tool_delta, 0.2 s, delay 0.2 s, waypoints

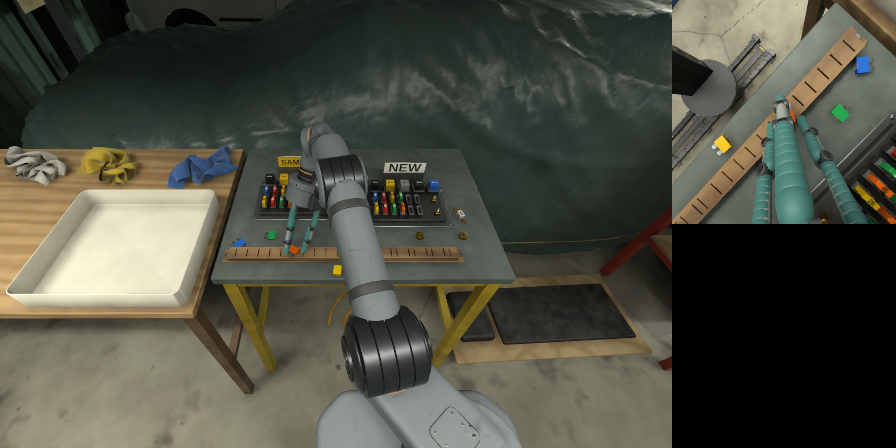R -119 709 541, -26 88 -40, -97 -23 12, 44. Base. Head 0 49. Camera 754, 0 75 66, 100 0 0

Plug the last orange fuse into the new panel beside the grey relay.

R499500502500500500500 B500501500 E504500
